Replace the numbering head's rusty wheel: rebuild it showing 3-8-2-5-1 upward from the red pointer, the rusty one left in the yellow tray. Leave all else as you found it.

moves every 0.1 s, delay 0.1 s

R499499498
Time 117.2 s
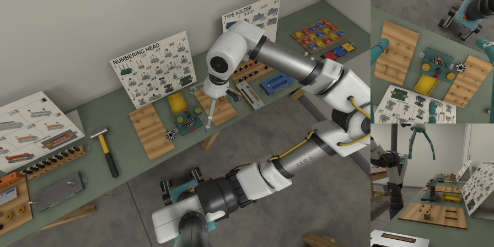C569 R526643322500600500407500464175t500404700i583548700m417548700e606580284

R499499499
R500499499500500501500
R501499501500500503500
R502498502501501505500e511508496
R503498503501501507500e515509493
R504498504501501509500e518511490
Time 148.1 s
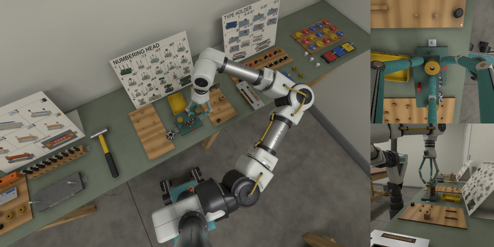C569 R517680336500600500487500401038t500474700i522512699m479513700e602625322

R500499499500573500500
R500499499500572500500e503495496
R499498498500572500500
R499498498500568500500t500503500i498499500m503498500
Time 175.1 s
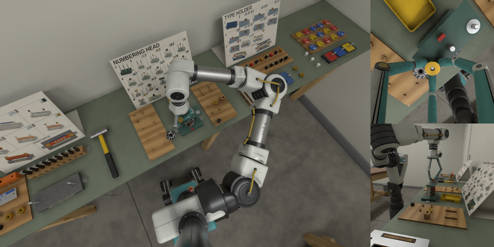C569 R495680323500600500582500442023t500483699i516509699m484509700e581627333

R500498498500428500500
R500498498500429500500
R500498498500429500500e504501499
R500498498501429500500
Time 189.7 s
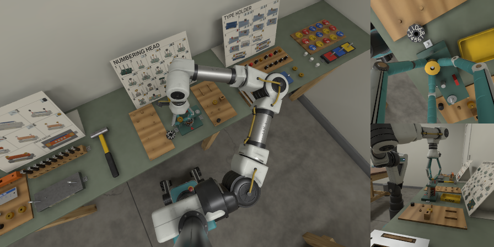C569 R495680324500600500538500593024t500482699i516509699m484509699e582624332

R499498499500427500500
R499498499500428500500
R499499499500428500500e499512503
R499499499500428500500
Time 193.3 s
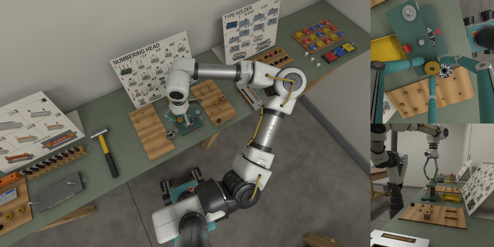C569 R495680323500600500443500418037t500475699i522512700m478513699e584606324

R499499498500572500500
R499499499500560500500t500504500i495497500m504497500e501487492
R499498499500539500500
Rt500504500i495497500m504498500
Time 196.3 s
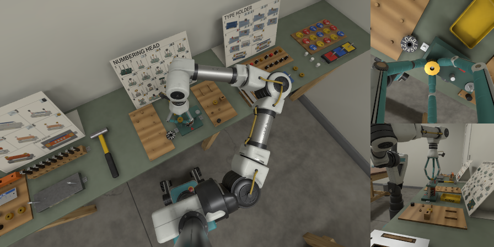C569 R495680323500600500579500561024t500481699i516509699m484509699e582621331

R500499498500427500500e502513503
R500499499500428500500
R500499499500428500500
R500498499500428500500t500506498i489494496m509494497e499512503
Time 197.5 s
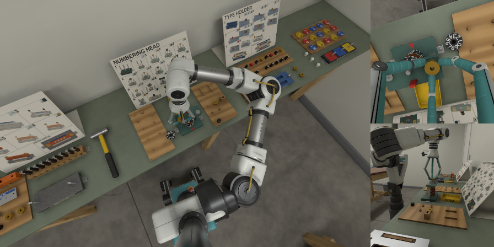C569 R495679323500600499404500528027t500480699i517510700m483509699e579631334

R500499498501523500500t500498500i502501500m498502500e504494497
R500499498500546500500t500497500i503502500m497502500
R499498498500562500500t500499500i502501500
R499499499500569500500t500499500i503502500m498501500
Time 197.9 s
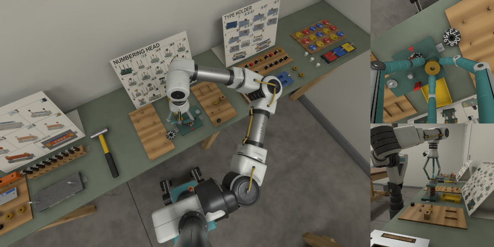C569 R495680324500600500416500554033t500476699i520511700m480511699e580630334

R499499499500571500500t500499501e505490496
R499499499500572500500m499501500
R500498498500573500500
R499498498500573500500t500499500
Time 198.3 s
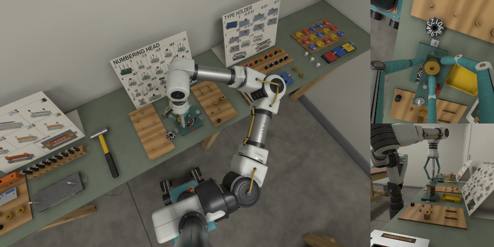C569 R495679323500600500492500600037t500475700i522513700m478512699e581626332

R499499498500573500500e506488495
R499499498500572500500
R500499499500572500500
R500499498500572500500e505491495
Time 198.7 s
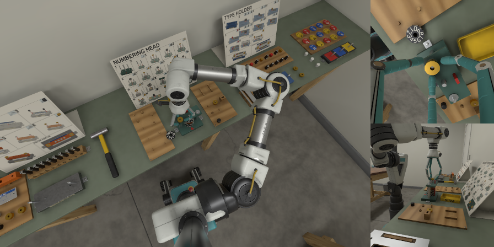C569 R495680324500600500568500573038t500474700i522513700m478512699e582622332

R500499499500572500500
R499499499500572500500e506488494
R499498498500572500500
R499499498500573500500
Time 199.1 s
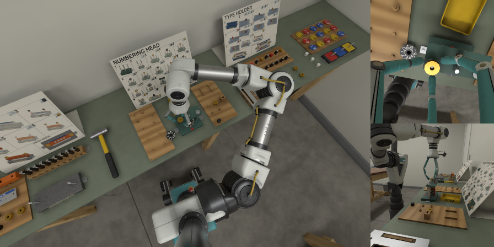C569 R495679323500600500600500510038t500474700i522513700m478512699e583619330

R499499499500573500500e503488494
R499499499500572499500
R499499499500572499500
R499499498500572500500e504489494
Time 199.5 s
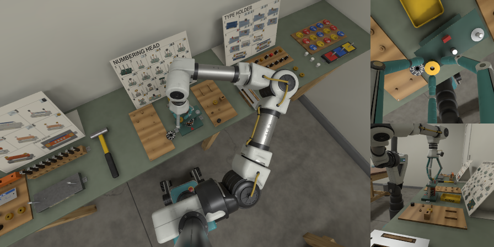C569 R495679324500600500567500426038t500474700i522513700m478512699e583614328

R499499499501572500500
R500499499501572500500
R500499498500572500500e503486492
R499499498500572500500
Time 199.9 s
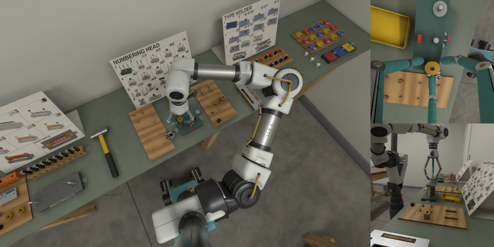C569 R495679324500600500501500400038t500474700i522513700m478512699e583610326

R499498499500572500500
R499498498500573500500
R499499499500573500500e502485491
R500499499500569500500t500503500i497498500m502499500
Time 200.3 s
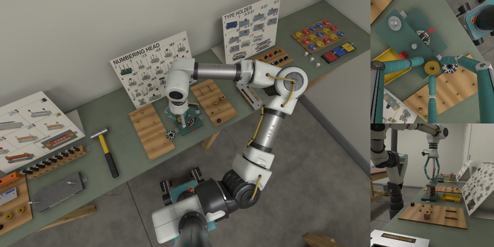C569 R495679324500600500427500431038t500474700i522513700m478512699e583605324

R500499499500550500500t500505500i495497500m504498500
R500499498500528500500t500505500i495497500m504498500
Rt500505500i495497500m504498500
Rt500505500i499499500m504498500
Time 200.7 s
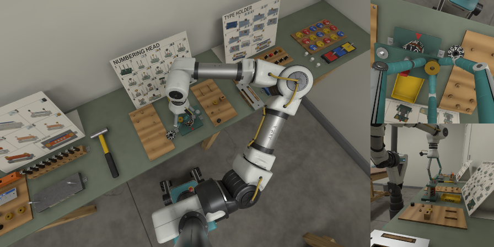C569 R495679323500600500402500479027t500481700i517510700m482510699e583601321

R499499499t500505500m500499500
Rt500504499i493496498m504497499
Rt500507497i487493495m510494496
hold
R499499499500488500500
R499498499500467500500i489494496m509495497
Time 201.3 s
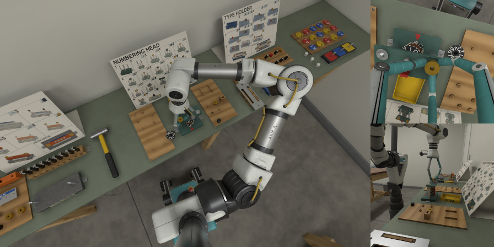C569 R495679324500600500402500480024t500482699i516509700m484510699e583601321

R499498499500447500500e503514507
R499498499500435500500
R499498499500431500500
R499498499500429500500t500509497i488492496m512495496e501515507
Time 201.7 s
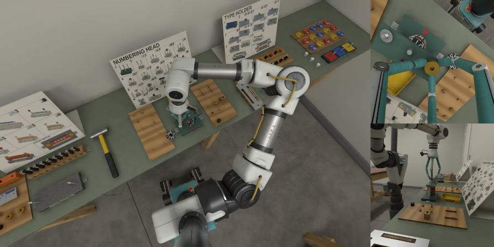C569 R495679324500600500423500437024t500482699i516509699m483509699e583604323

R499498499500429500500t500508498i490494497m510496497
R499498498500429500500i488493496m511495496
R499498498500429500500t500507498i490493496m510496497
R499498498500429500500i489493496e502515506
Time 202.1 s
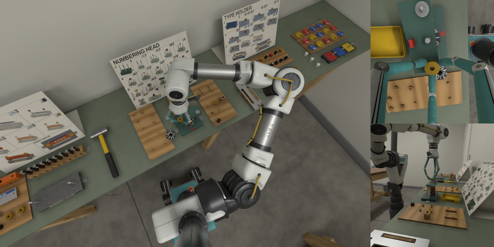C569 R495679324500600500503500400024t500482699i516509700m484509699e583611327

R499498498500429500500i490494497
R499498498500429500500
R499498498500430501500e504514504
R499498498500430501500t500509498i488493496m511495497
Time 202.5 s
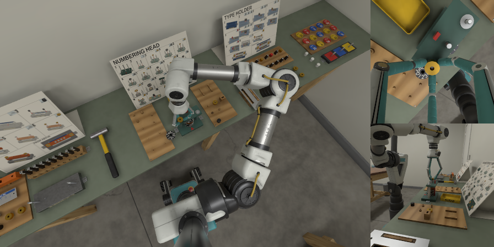C569 R495679323500600500567500426024t500482699i516509700m484509699e582614328

R499498498500429500500t500507498i490493496m510496497
R499498498500429500500
R500499499500429500500t500508498i487493496m510494497e502514504
R500499499500429500500t500509497i485493495m512493496
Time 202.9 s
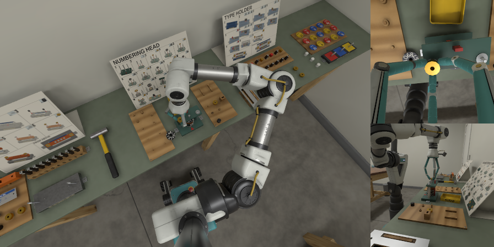C569 R495679323500600500600500498024t500482699i517509700m484510699e582618330

R500499498500429500500t500510496i484492494m513492495
R499499498500429500500i485492495e500513504
R500495499500442500500t500510497
R500488499500463500500
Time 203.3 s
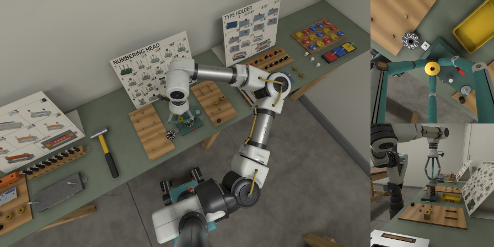C569 R495679323500600500571500571024t500483698i516509700m484510699e582622331

R506482503500484500500
R516482512500498500500t500508498i487493495m511493496
R528486522500504500500t500506499i489494497m509495497
R539492531500507500500t500507498i488494496
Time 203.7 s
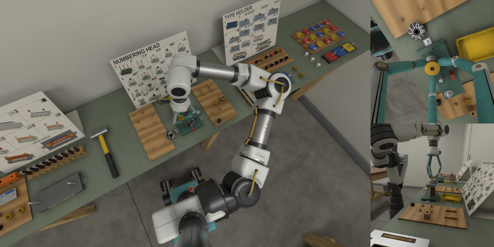C569 R498674326500600500546500589024t500482699i516509700m484510699e586622330

R545496537500509500500t500509498i487493496m511494496e541511483
R548498539501509500500t500510497i486492495m513493495e543511481
R549499539501509500500t500510497i485492495m514492495e538510480
R549500539501509499500t500508498i487493496m512494496e535510481
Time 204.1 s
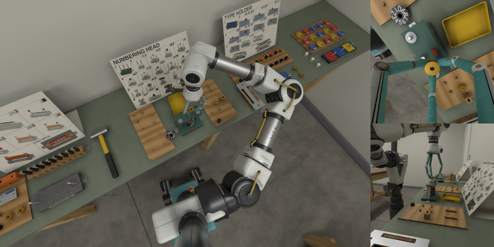C569 R512673338499600500554501584024t500482699i516509700m484510699e599626324

R547504538500509499500t500507498i489494496m509495497
R544512536500508499500
R538523531501507499500
R530535524501505500500
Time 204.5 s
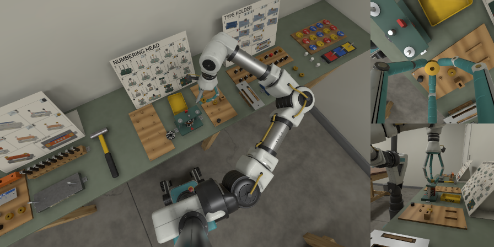C569 R526675350499600499561501579024t500482699i516509700m484510699e605629320

R520543515501504500500
R511548508
R504546503
R500539500
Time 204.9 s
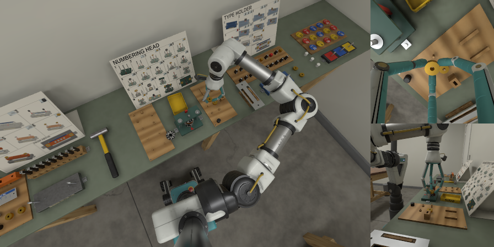C569 R534688357499600500565501576024t500482699i516509700m484510699e611635317

R499527499
R499514498
hold
hold
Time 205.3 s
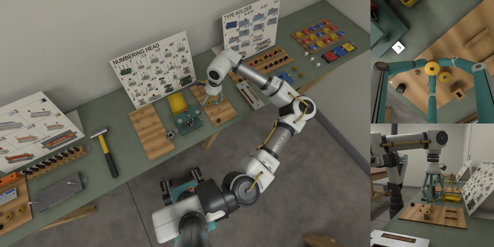C569 R534699357500600500566500575024t500482699i516509700m484510699e613639316

hold
R499499499
R498500499
R498503499e501498499
R498505498
R499507498
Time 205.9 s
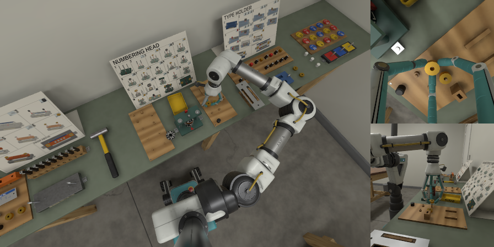C569 R534700357499600500566500575024t500482699i516509700m484510699e612639316

R500509498
R500512499
R500515499m511494497
R500515499t500509497i488494496m511493496
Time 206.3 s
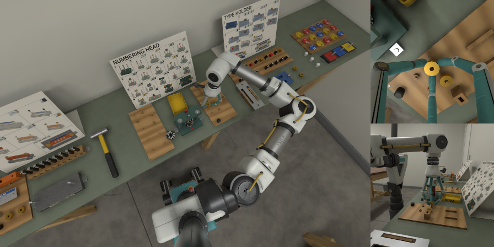C569 R534703358499600500566500575024t500482699i516509699m484510699e613639317

Rt500507498i490494497m506495497
Ri496498499m504496498
Rt500506498m502497499
Rt500505499i502500501m500497500
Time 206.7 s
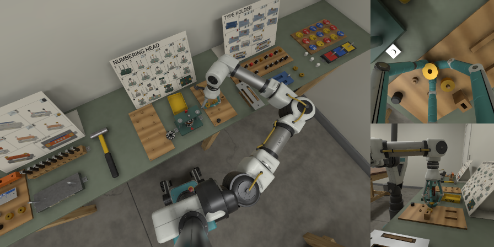C569 R534707357499600500566500575011t500485698i508505697m491506697e613641316

Rt500506499i500499501m502496500
Rt500503500i500499500m501499500
R501498501t500499500i499500499m501502500
Rt500498499i500501499m500502499
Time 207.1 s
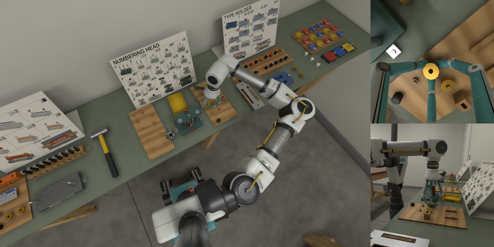C569 R534707357499600500566500575010t500486698i509505698m490504697e613641316

R502498502t500498499i501502499m499502499
R502499501t500499500i502502500m497502500
R502499501t500498500i503502500m497502500
Rt500494500i508504501m494503501
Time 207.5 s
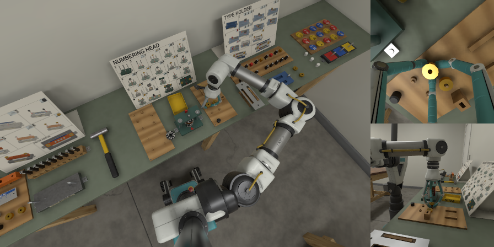C569 R535707358499600500566500575016t500482698i510506697m488507697e613641316

R500498500t500492501i509505502m493503502
Rt500495501i507504502m494503502
Ri504502501
Rt500501501m498501501
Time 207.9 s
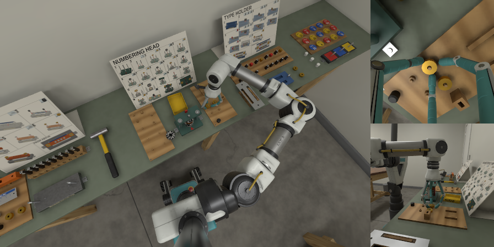C569 R535707359499600500566500575034t500474699i519511699m481511699e613641316

hold
Rt500497500i504502500m496502500
Rt500495499i505503500m495503500
Rt500496500
hold
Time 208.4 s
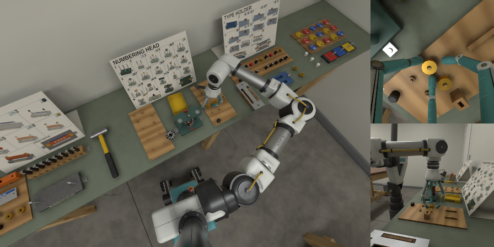C569 R535707359499600500566500575045t500471699i525514699m475514699e613641316

R499497498
R499489498
R499477499
R499461499
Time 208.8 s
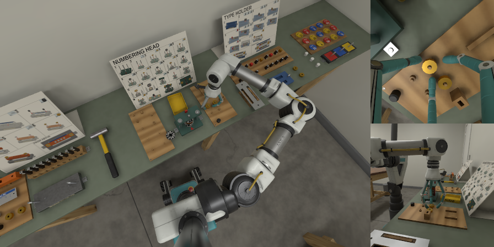C569 R535704358499600500566500575047t500470700i526515699m474515699e613640316

R500448499
R499439498
R499436498e493479503
R499442498
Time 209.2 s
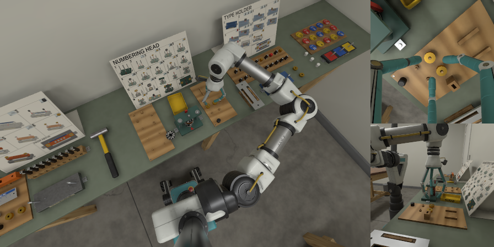C569 R535689359499600500566500575047t500470700i526515699m474515699e612637317

R500452499
R500469499
hold
hold
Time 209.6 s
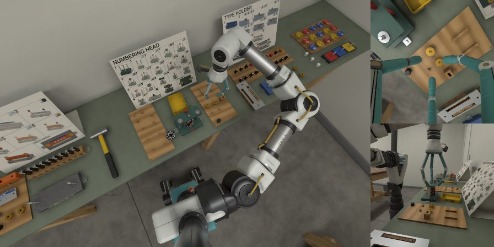C569 R535674358499600500566500575047t500470700i526515699m474515699e609630317

hold
hold
Rt500497501i503502501m497502501
Rt500481504i517510504m483510504
Rt500458503i537521504m463521504
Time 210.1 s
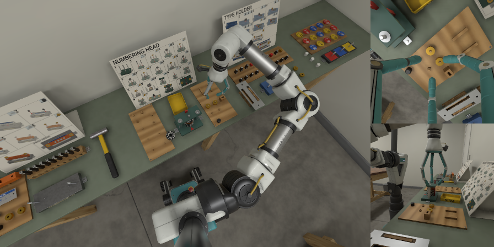C569 R535673358499600500566500575053t500467701i528516700m472516700e609630317

Rt500448499i547527499m453527499
Rt500458496i537521496m463522496
Ri520511496
Rt500493498
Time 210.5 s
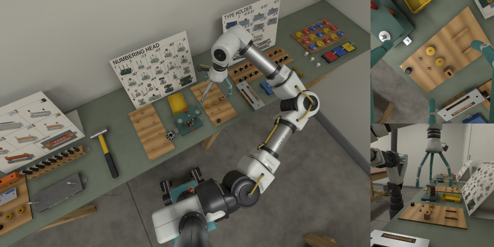C569 R535673358499600500566500575175t500405700i582547700m418548700e609630318

hold
hold
R496498495500508500500t500505500i495498500m504497499
R494499492500516500500t500511500i490495500m509494499
R491499489500522500500t500512500i490495500m509495500
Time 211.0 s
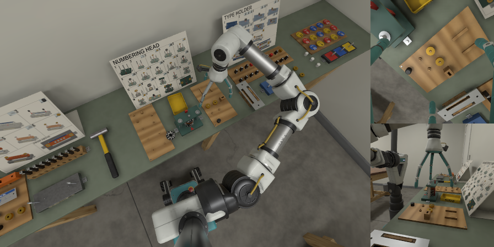C569 R535673358499600500569500573171t500408700i579546700m421546700e609630318

R491499488500524500500t500512500i491494500m509495500
R491499488500525500500t500512500i491494500m510494500
R491499488500525500500t500511500i491495500m509494500
R491499488500525500500t500511500i491495500m510494500e499497499
